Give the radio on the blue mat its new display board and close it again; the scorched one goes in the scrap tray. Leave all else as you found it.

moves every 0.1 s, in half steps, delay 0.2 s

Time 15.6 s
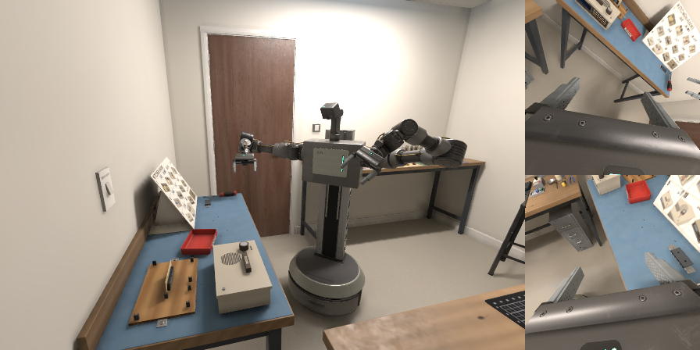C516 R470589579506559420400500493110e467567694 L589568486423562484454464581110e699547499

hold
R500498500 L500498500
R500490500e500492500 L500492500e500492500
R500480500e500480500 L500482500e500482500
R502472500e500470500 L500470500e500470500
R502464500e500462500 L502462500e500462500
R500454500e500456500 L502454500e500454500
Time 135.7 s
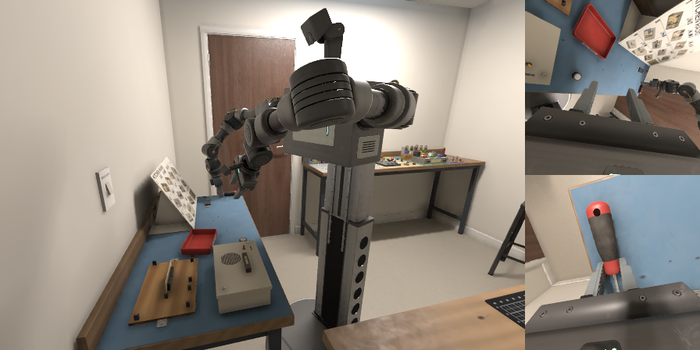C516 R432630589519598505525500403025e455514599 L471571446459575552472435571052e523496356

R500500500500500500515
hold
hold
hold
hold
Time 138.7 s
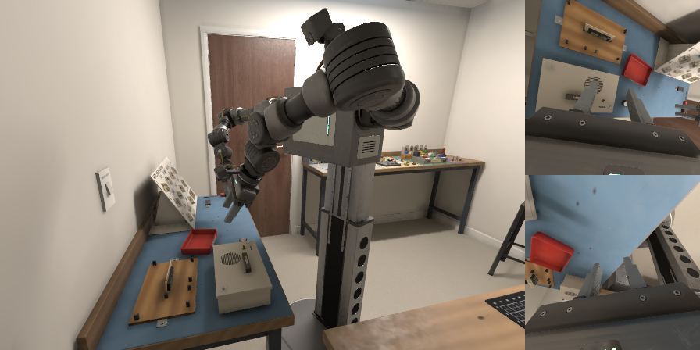C516 R462601504520591463548524584040e444514587 L470575406452585522480465592052e535487346

R537498392472428545500
R530500405478438541500e464536418
R526502421482450535500e471528423
R521506431486456533500
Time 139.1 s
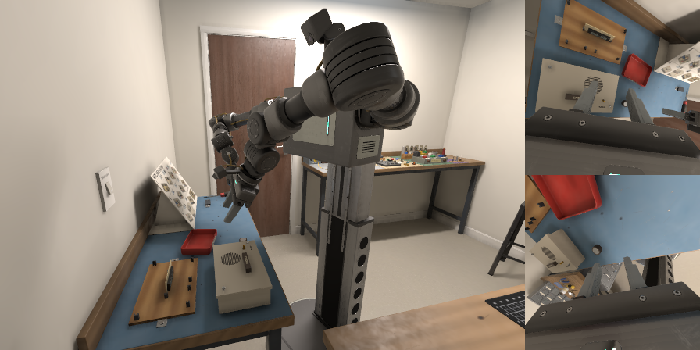C516 R469601483513588455492547588040e436523570 L470575406452585522480465592052e535487346

R524508421486450539500
R530512405486438549500
R535514389487430559500
R537514384489428564500
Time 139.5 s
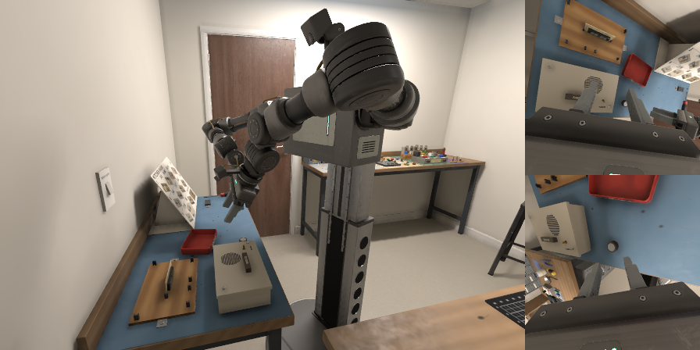C516 R473602469508586450456548576040e433527558 L470575407452585522480465592052e535487346

R535512387493432562500
R533512399495438556500e512522360
R526508419498450546500
R521508439498460538500
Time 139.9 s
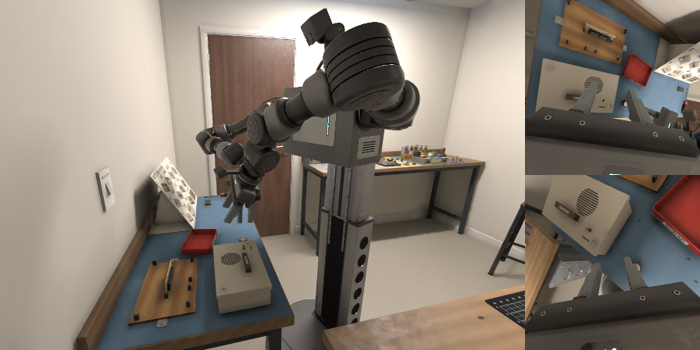C516 R481605445496584446409520537040e432538522 L470575406452585522480465592052e535487346

R514504459499474526500
R509504474499484516500
R505500488500492508500
hold
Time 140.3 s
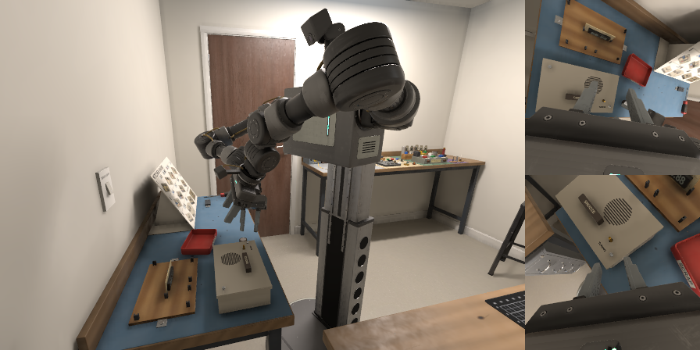C516 R484606436491582444402502518040e435539511 L470575406452585522480465592052e535487346

hold
R500500500
hold
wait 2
R500502498500500500480
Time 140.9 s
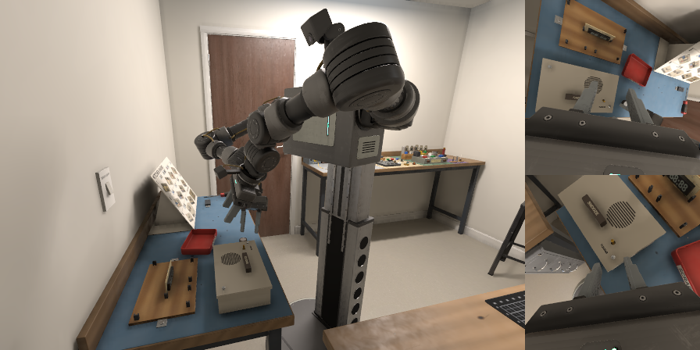C516 R484606435491582444401500516040e436539508 L470575406452585522480465592052e535487346

R498504492
R497506486
R495506482
R495508480498500498500
R495510478
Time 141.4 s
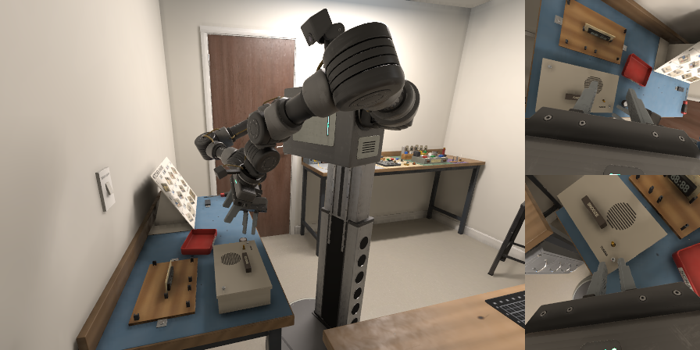C516 R484607432491582444401500515020e436540508 L470575406452585522480465592052e535487346

R497512484
R499512488
R498512494
R500510498
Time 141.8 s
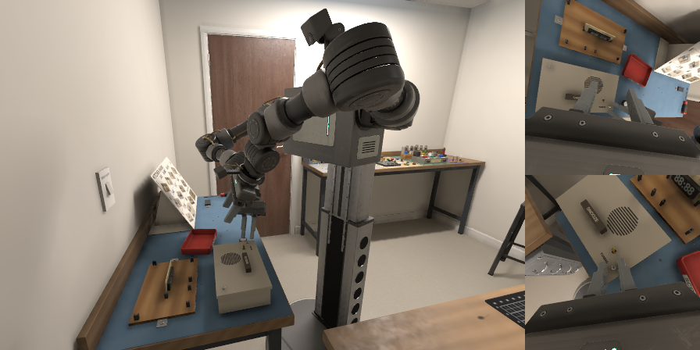C516 R483609429492582443401501515020e437542508 L470575406452585522480465592052e535487346

R500510500
R500510500
R500512500
R500512500
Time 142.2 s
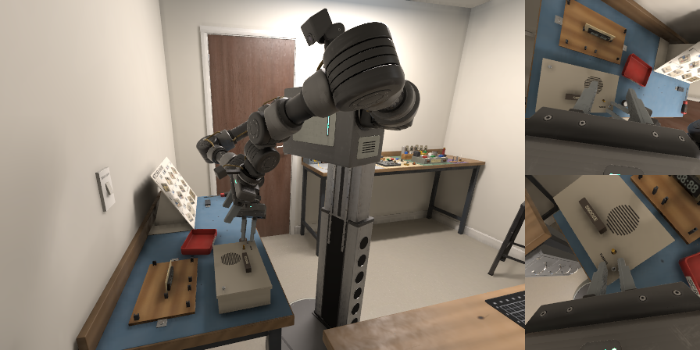C516 R483612428492582443401501515020e438544509 L470575406452585522480465592052e535487346

hold
hold
hold
R500502500500500500480
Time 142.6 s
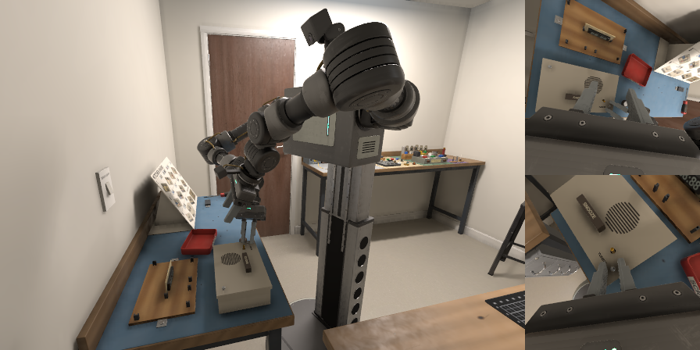C516 R483613428491582443401500515020e438545510 L470575406452585522480465592052e535487346

hold
hold
R502502500
hold
hold
